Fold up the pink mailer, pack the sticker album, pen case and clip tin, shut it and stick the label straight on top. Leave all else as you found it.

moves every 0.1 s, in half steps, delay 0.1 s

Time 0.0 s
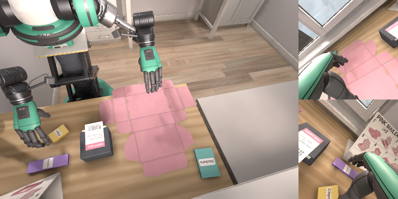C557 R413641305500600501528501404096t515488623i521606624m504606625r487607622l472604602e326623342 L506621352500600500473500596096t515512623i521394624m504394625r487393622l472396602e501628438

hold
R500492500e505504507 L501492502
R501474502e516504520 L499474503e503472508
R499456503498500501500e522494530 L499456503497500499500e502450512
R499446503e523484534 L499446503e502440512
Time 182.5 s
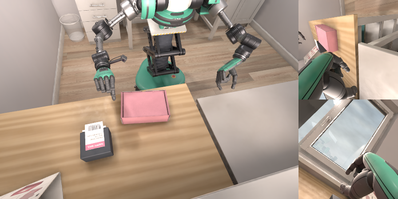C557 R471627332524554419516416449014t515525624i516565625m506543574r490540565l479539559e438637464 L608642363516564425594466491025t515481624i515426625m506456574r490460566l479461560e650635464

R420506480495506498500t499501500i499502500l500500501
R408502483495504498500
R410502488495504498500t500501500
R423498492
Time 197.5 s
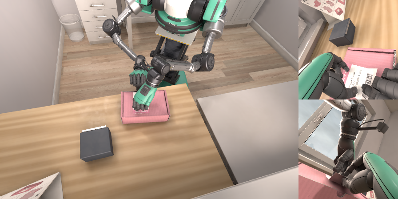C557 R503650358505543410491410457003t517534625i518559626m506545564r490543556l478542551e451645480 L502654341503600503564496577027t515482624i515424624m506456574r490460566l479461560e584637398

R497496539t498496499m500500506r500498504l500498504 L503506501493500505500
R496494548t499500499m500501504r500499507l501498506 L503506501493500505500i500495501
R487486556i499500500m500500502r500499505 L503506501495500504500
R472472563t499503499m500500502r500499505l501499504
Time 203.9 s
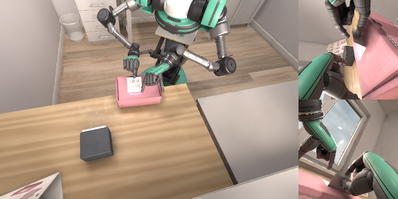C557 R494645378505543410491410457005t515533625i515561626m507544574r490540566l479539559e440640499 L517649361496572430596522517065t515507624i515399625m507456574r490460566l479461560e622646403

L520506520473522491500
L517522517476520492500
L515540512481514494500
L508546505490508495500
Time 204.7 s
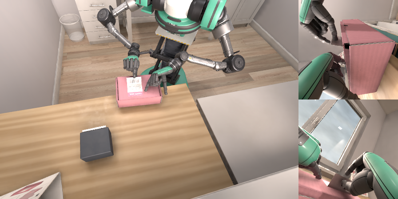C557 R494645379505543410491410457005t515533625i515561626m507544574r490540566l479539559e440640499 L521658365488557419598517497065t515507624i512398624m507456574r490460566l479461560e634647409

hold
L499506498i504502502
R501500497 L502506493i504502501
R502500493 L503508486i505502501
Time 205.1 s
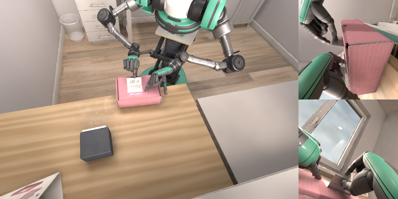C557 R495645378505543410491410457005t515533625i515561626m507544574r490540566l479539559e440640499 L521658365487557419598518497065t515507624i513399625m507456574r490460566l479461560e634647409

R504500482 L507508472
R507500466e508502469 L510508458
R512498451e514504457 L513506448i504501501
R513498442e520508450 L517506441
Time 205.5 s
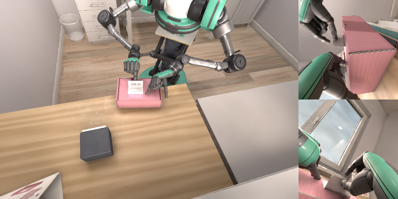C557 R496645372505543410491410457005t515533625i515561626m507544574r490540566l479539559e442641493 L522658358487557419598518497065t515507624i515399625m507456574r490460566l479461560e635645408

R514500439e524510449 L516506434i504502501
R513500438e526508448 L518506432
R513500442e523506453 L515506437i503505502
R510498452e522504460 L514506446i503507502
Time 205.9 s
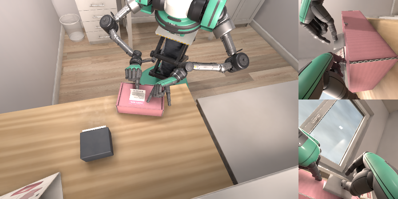C557 R499645359505543410491410457005t515533625i515561626m507544574r490540566l479539559e448643482 L525658345487557419598518497067t515507624i516395624m507456574r490460566l479461560e636641406

R508500469e514502476 L510506462i502508502
R503498486e507500489 L506506481501498497500
Re501500497 Li502508502
hold
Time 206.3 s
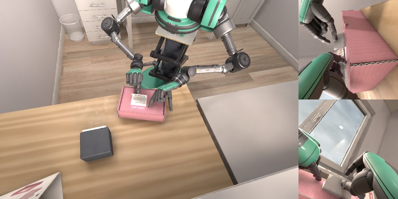C557 R500645355505543410491410457005t515533625i515561626m507544574r490540566l479539559e449643478 L526658341487557419598518497066t515507624i516397624m507456574r490460566l479461560e636640406

Li502508503
hold
R499500503 Li502509503
R500502511 L502512495
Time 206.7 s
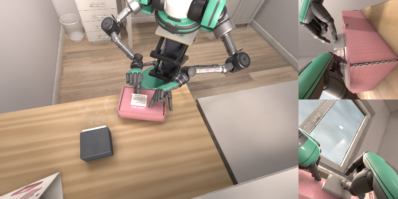C557 R500645355505543410491410457005t515533625i515561626m507544574r490540566l479539559e449643479 L526658341487557419598518497065t515507624i516398625m507456574r490460566l479461560e636640406

R501502521 L504514494i501508502
R505506530 L504514494
R505512537 L504514494
R505516537 Li503507502
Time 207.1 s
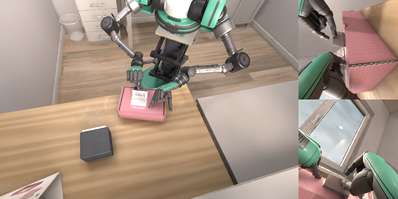C557 R500646362505543410491410457005t515533625i515561626m507544574r490540566l479539559e447643483 L526659341486556419598519496064t515507624i514400625m507456574r490460566l479461560e636641406

R504516535
R504512533 Li504506502
R504508533
R504504533 Li505506502
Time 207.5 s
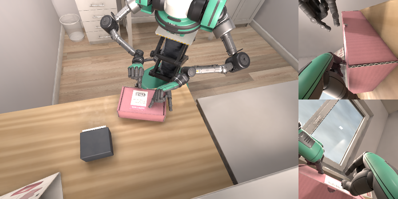C557 R501649369505543410491410457005t515533625i515561626m507544574r490540566l479539559e446644489 L526659341486556419598519496064t515507624i514400625m507456574r490460566l479461560e636641406

R505502530
R502500516 Li505506501
Li505506501
Li505504501
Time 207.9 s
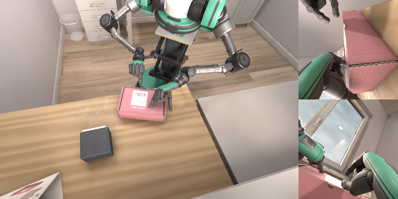C557 R502649374505543410491410457005t515533625i515561626m507544574r490540566l479539559e445644492 L526659341486556419598519496064t515507624i514400625m507456574r490460566l479461560e636641406

Li505503501
R497498503 L504508494i505502500
R479486525 L503490497i505501500
R458472543 L497472499503498490500i505500500
R439462548e462448565 L476466511506502481500i503499499
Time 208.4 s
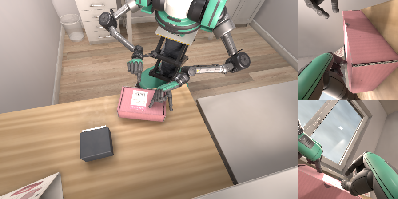C557 R497646378505543410491410457005t515533625i515561626m507544574r490540566l479539559e441641498 L526656341488558419599516497063t515507624i519403627m507456574r490460566l479461560e635639405

R422458543e463440569 L454468525509506471500i499495498
R413460536e469440571 L443474531512508468500i496495498
R411464531e478444568 L446484533512508468500
R417464524 L459498528508506476500
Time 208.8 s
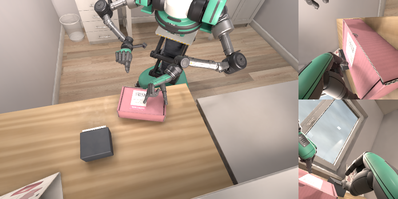C557 R480638386505543410491410457005t515533625i515561626m507544574r490540566l479539559e435629512 L516651347497565424600495492063t515507624i516403626m507456574r490460566l479461560e621635397

R433470520 L474516522505504485500
R464484511 L487522511
R489494504498500501500 L497518503
L500512500
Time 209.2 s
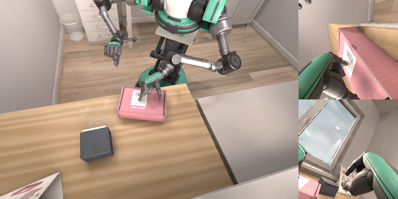C557 R470634389505543410491410457005t515533625i515561626m507544574r490540566l479539559e434623519 L512654350500566425599489490063t515507624i514403626m507456574r490460566l479461560e616635396

L502506499i501495499
L501490502i502494499
L502478512i502494498
L502476535
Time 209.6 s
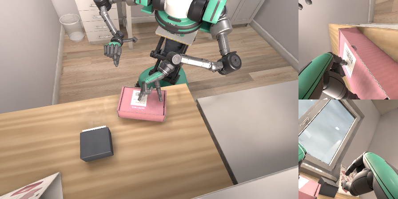C557 R470634389505543410491410457005t515533625i515561626m507544574r490540566l479539559e434623519 L512652351500566425599489490064t515507624i515399625m507456574r490460566l479461560e617635396

L507488553i500499500
L506508545
L502520523
L500524506
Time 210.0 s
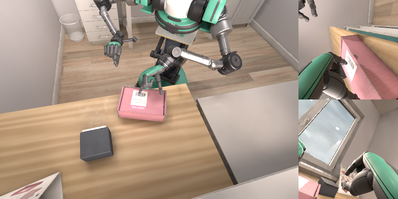C557 R470634389505542410491410457005t515533625i515561626m507544574r490540566l479539559e434623519 L513653359500566425599489490065t515507624i515399625m507456574r490460566l479461560e618636397

L500520500e504500500
hold
L502508499i501501500
Li502501501
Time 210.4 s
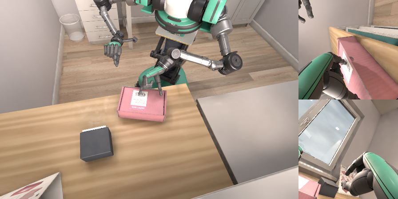C557 R471634389505542410491410457005t515533625i515561626m507544574r490540566l479539559e434623519 L513655360499566425599490490065t515507624i513398625m507456574r490460566l479461560e619636397

Li503501501
L501498497
L501474497i504501501
L504448500
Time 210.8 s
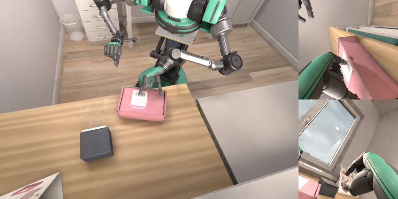C557 R470634389505542410491410457005t515533625i515561626m507544574r490540566l479539559e434623519 L514653359500566425599490490065t515507624i515399625m507456574r490460566l479461560e619635396

L518426508i501500500
L534420511i499500500
L543420512
L545424513
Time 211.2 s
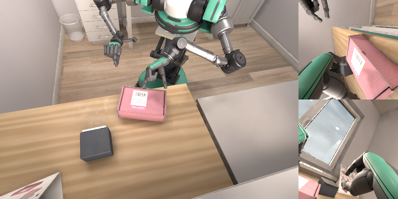C557 R470634389505542410491410457005t515533625i515561626m507544574r490540566l479539559e434623519 L519637361500566425599490490064t515507624i516400626m507456574r490460566l479461560e621629395

L541432513
R500500500 L534446511
L519468506
hold
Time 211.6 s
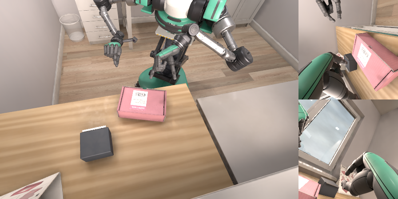C557 R470634389505542410491410457005t515533625i515561626m507544574r490540566l479539559e434623519 L526626363500566425599490490064t515507624i515400625m507456574r490460566l479461560e625624394

hold
L500500500
R500496504t500497500i500503500 L503498503
R497486520t500492500i500509500 L511490517
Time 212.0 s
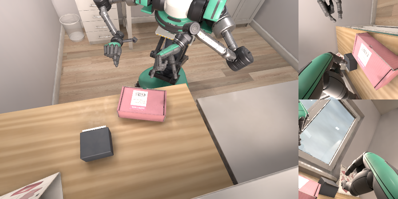C557 R470634389505542410491410457005t515532625i515562626m507544574r490540566l479539559e434623519 L527626363500566425599489490064t515507624i515400625m507456574r490460566l479461560e625624394

R492474537t500486500i500514500 L520484531
R489470547t500483500i500517500 L523480540
R492472543 L525480540
R496484525 L523480539
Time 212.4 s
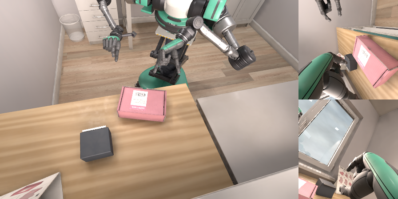C557 R468628398505542410491410457030t515516625i515579626m507544574r490540566l479539559e434616528 L531622371500566425599490490064t515507624i515400625m507456574r490460566l479461560e629623395

R498494507 L521482533
L513490519
hold
hold
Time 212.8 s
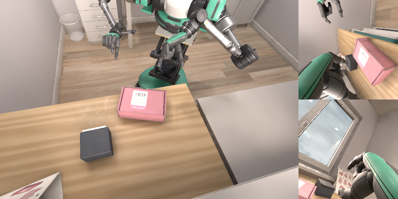C557 R468628399505542410491410457034t515513625i515581626m507544574r490540566l479539559e434615529 L534619375500566425599489490064t515507624i515400625m507456574r490460566l479461560e630621395

hold
hold
R501498502
hold
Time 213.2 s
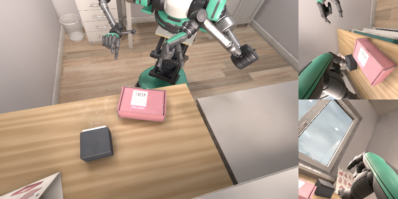C557 R468628399505542410491410457034t515513625i515581626m507544574r490540566l479539559e434615529 L534619375500567425599489490064t515507624i515400625m507456574r490460566l479461560e630621395

R501498502
R501498502
hold
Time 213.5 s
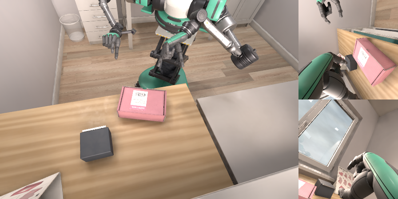C557 R468627399505542410491410457034t515513625i515581626m507544574r490540566l479539559e434614529 L534619375500567425599489490064t515507624i515400625m507456574r490460566l479461560e630621395

hold
hold
hold
hold
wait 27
done
